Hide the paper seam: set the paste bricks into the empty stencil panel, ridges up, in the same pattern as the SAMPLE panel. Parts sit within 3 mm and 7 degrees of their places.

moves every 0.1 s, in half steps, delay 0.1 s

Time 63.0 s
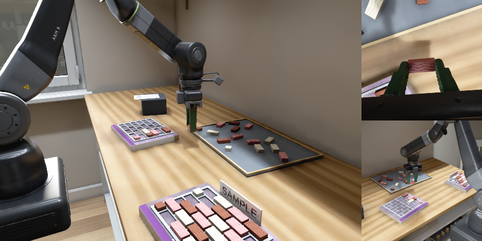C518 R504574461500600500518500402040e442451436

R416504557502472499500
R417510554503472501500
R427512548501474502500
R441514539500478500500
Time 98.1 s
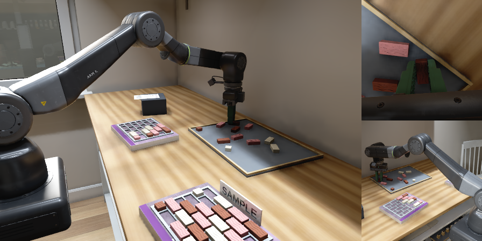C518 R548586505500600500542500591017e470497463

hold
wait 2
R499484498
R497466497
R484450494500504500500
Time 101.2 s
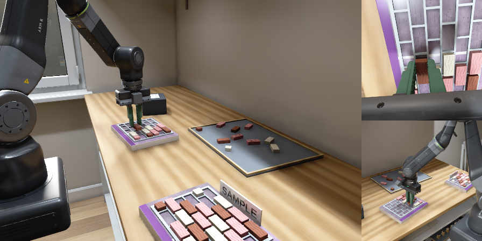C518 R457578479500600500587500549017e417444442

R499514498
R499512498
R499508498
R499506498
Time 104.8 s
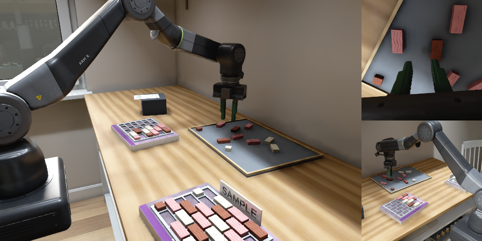C518 R544578488499600500586501448028e466479453

R532516503500514500500
R515510500502506499500
hold
hold
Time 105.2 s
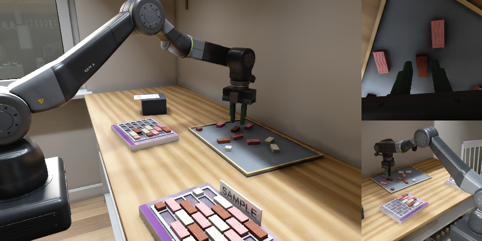C518 R550582489499600500580501440028e472488454

hold
hold
hold
R498498501
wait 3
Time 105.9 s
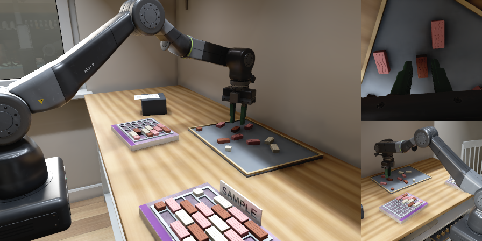C518 R550582489499600500580501440028e471488454

R497506499
R497514499
R497518499
R499516498
R499512498
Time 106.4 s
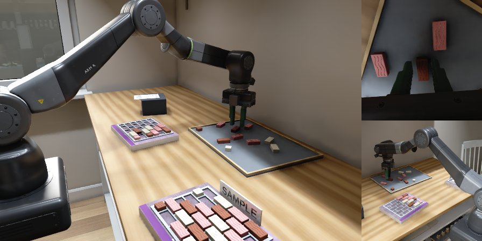C518 R550585489499600500580501440028e472490455

R499506498
R499502498
hold
R499498498500500500472
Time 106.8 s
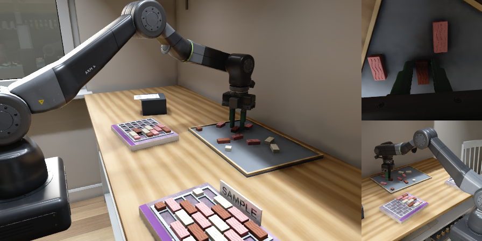C518 R550587489499600500580501440028e472490455

hold
hold
hold
hold
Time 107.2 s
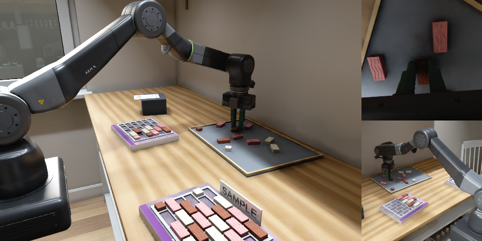C518 R550587489499600500580501440017e472491455

hold
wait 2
R497484499
R496466500
R487450499499494498500
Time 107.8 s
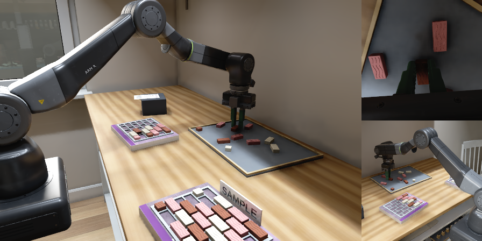C518 R550585489499600500580501440017e472490455

R471446500500486500500
R448458501500478500500
R429476503500470500500
R417488504500466500500
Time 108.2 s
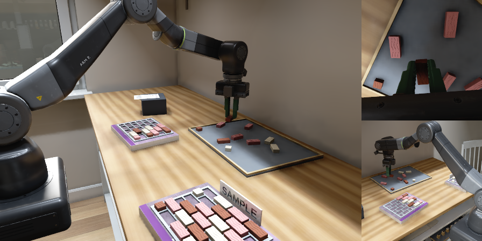C518 R542575489500600500587500451017e466481453

R411494502500464500500
R407496502500464500500
R405498503500464500500
R405498503499464503500
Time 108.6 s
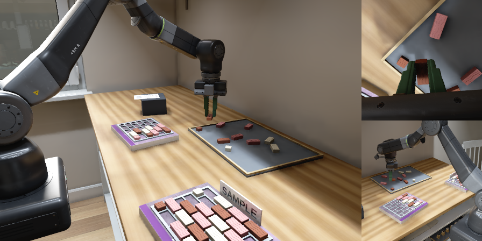C518 R523574490500600500597500476017e455468452

R405498503499464503500
R407496502500464500500
R407496502500462500500
R405498503500464500500
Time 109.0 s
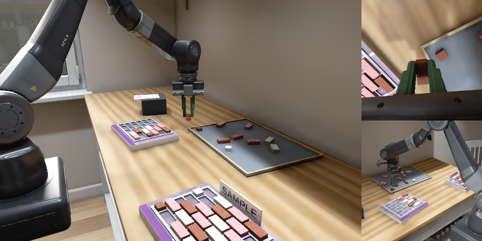C518 R502574491500600500600500503017e443459451

R407502502501464502500
R407504502501464502500
R411508502500464500500
R420512502500466500500
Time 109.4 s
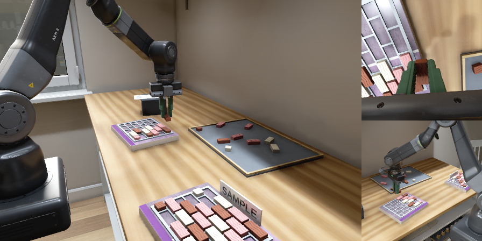C518 R482575492500600500595500531017e431452450

R435514500500470500500
R458512499501480502500
R478508499501490502500
hold
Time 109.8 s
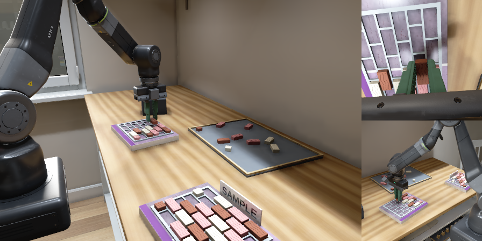C518 R470578492500600500588500548017e425450451

R497500497
hold
hold
R501504497
R501512497
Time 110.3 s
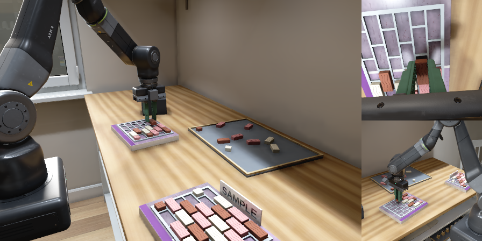C518 R469578492500600500587500549017e425450451

R499514498
R499512498
R499508498
R499506498
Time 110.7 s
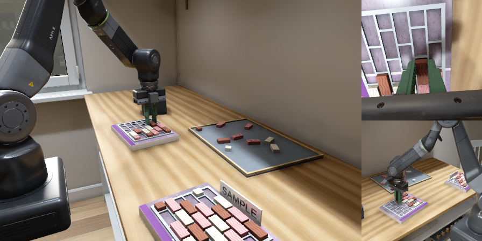C518 R470581492500600500587500549017e426452452

R499504498
R499504498
hold
hold
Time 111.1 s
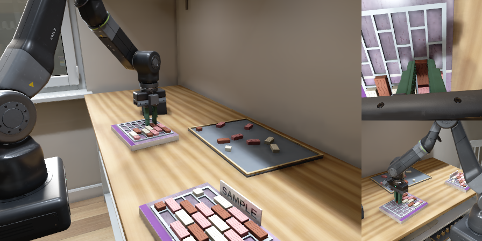C518 R470583492500600500587500549017e426452453

R499500498500500500511
hold
hold
hold
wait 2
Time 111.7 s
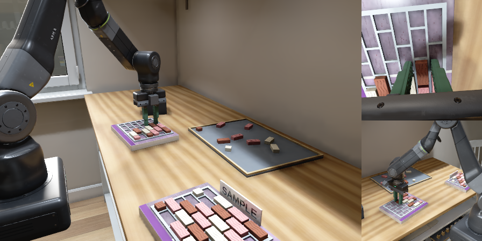C518 R470583492500600500587500549028e426452453

R499492498
R499484498
R508474499502504499500
R525466498502510499500
R548468499500520500500
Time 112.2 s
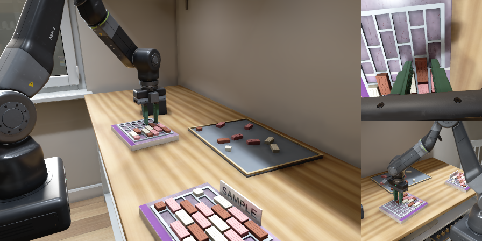C518 R470580492500600500588500548028e425451452

R572478501500528500500
R590490502500532500500
R601496501500534500500
R606496503500536500500
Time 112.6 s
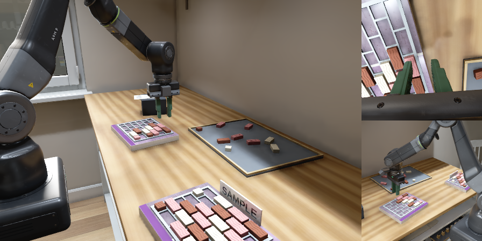C518 R485575493500600500595500530028e432453451

R608496502501536497500
R606498501501536497500
R606498501500536500500
R606496501500536500500
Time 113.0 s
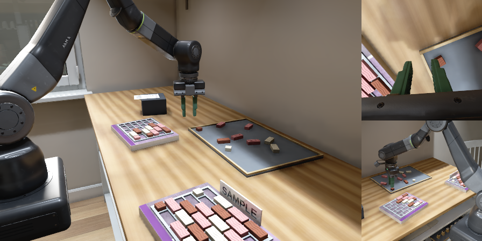C518 R508575494500600500600500503028e445461453

R606496501502536499500
R606498503501536497500
R608500502501536497500
R606506501502534499500
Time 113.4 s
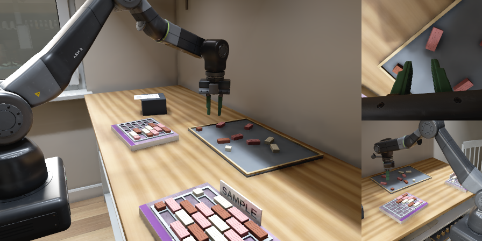C518 R532574495500600501597500476028e459474455

R604514502502534499500
R595520502502534499500
R582524503502532499500
R560520502501524497500
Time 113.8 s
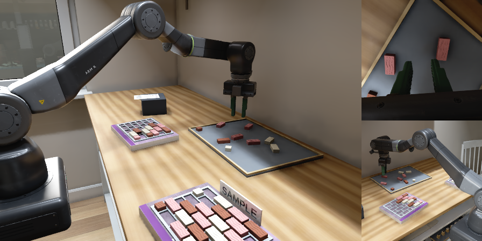C518 R555577495500600501587500451028e473494457

R535516500499514498500
R514508498500508500500
hold
R500498500501500497500
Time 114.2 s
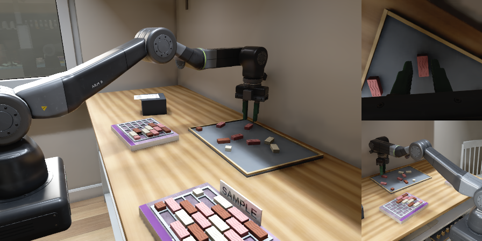C518 R564581496500600501580500440028e479509458

hold
R497498499
hold
hold
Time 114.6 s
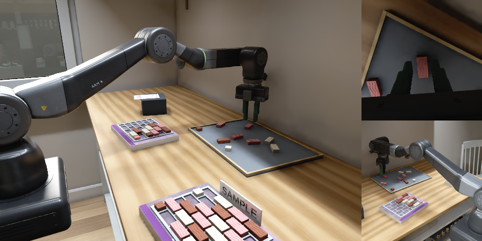C518 R564581496501600501580500440028e479508458

R497506499
R499514498
R499518498
R499516498
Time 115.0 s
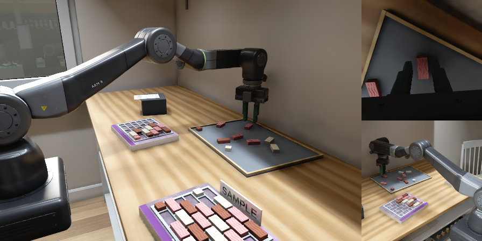C518 R564583496501600501580500440028e479509458

R497512499
R497508499
hold
hold
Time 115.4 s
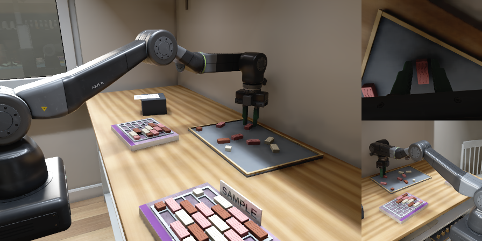C518 R564586496501600501580500440028e480510459

R499498498500500500472
hold
hold
hold
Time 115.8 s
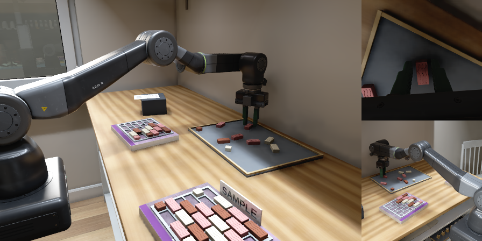C518 R564586496501600501580500440028e480510459

hold
hold
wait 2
R497484499
R495466498500498500500
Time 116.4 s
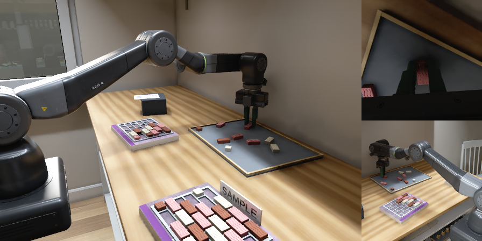C518 R564586496501600501580500440017e480510459

R483450497500494500500
R468446497500488500500
R443456495500480500500
R420474492500474500500
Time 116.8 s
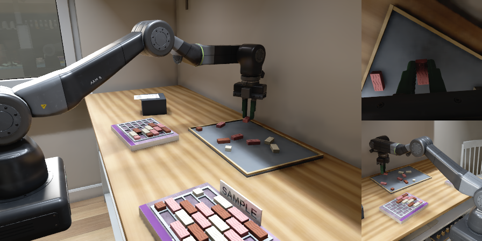C518 R561578495501600501583500444017e477501458

R404488490500470500500
R395494490501468502500
R390496489499468503500
R390496489498468501500
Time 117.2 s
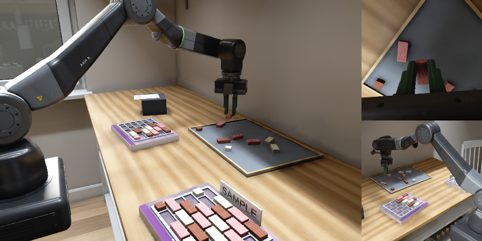C518 R541574494501600502593500464017e464479455

R392498489500468500500
R392498489500468500500
R390496489498468501500
R391496491499468503500
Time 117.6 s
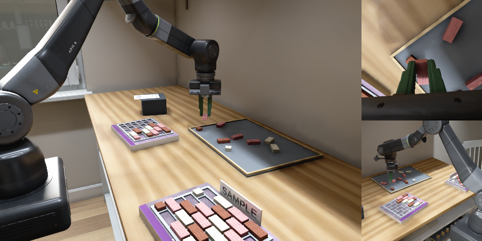C518 R518574492501600502599500487017e450464452

R393498490501468502500
R392498489500468500500
R392498489500466500500
R392500489501466502500
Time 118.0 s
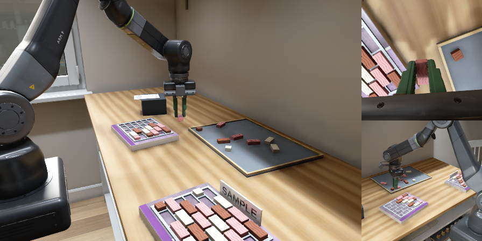C518 R494574490500600501599500512017e436454449

R393504490501468502500
R397508489500470500500
R408512490500470500500
R424514492501474502500
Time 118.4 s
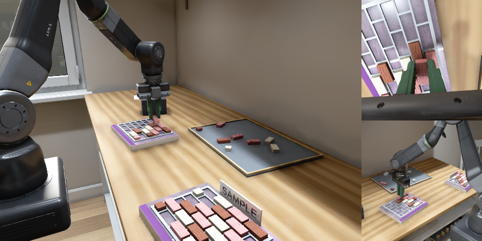C518 R471575488500600502593499536017e424448446

R452512495501482502500
R477508497
R492504497498496501500
R497500497
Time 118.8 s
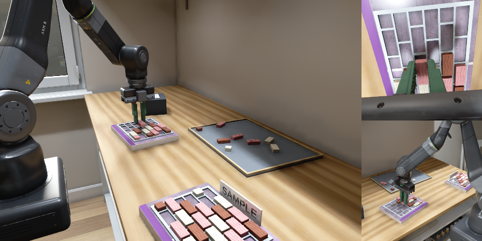C518 R460578487499600502588500548017e419446446

R499498498500500500500
hold
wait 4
R501500497
hold
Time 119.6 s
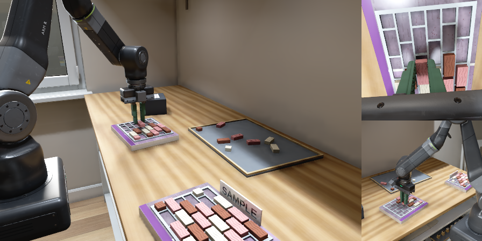C518 R459578487499600501587500549017e419446446

hold
hold
R497506499
R497512499
R499514498
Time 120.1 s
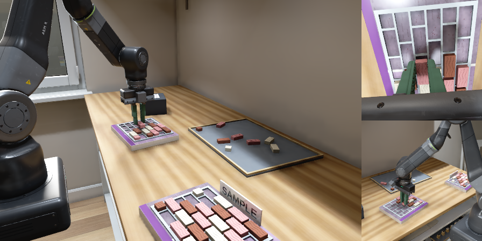C518 R459579487499600501587500549017e419447447

R500510500
R499508498
R499506498
R499506498
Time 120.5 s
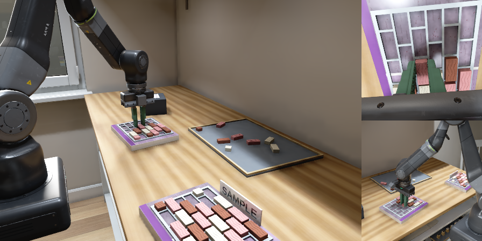C518 R459582487499600501587500549017e420448449

R499504498
hold
hold
R499500498500500500511
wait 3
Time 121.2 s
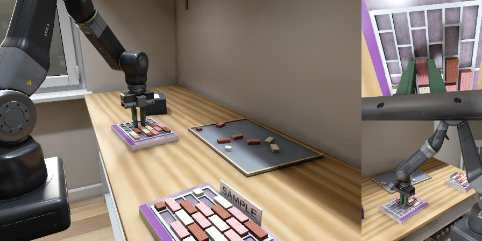C518 R459582487499600501587500549017e421448449

hold
hold
R501494497
R501484497
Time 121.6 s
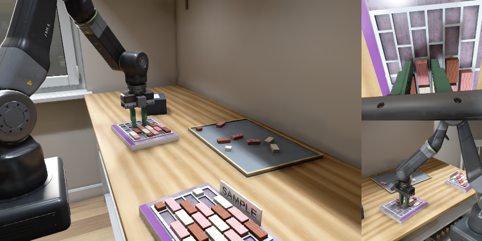C518 R459582487499600501587500549028e421448449

R507474501502504499500
R521466504500512500500
R540468506500520500500
R560480508500528500500
